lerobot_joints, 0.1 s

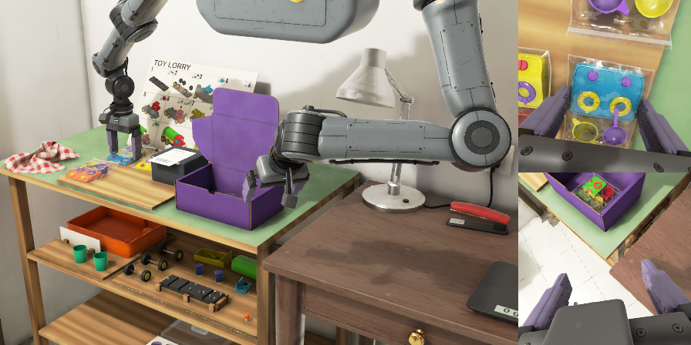R joints -17 28 -111 116 73 -27 -19, -20 30 165, 43 48 -76, 74 -67 0, 94. L joints 23 52 -18 19 -59 -19 22, 303 701 35, 0 0 -100, 10 100 0, 87. Torso joints 592. Base. Camera -1147 -568 718, 81 45 -37, 48 -88 0
{"right_j1.pos": -17.5, "right_j2.pos": 28.2, "right_j3.pos": -110.9, "right_j4.pos": 115.9, "right_j5.pos": 73.3, "right_j6.pos": -27.4, "right_j7.pos": -18.7, "right_grip.pos": 100, "left_j1.pos": 23.1, "left_j2.pos": 51.9, "left_j3.pos": -18.4, "left_j4.pos": 19.1, "left_j5.pos": -58.8, "left_j6.pos": -18.7, "left_j7.pos": 22.2, "left_grip.pos": 93, "t1.pos": 591.8, "forward.pos": 0.0, "left.pos": 0.0, "turn_left.pos": 0.0}

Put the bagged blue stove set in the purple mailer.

{"right_j1.pos": -17.5, "right_j2.pos": 28.2, "right_j3.pos": -110.9, "right_j4.pos": 115.9, "right_j5.pos": 73.3, "right_j6.pos": -27.4, "right_j7.pos": -18.7, "right_grip.pos": 100, "left_j1.pos": 23.4, "left_j2.pos": 51.7, "left_j3.pos": -18.5, "left_j4.pos": 18.7, "left_j5.pos": -58.8, "left_j6.pos": -18.8, "left_j7.pos": 21.9, "left_grip.pos": 88, "t1.pos": 591.8, "forward.pos": -0.2, "left.pos": 0.0, "turn_left.pos": 0.0}
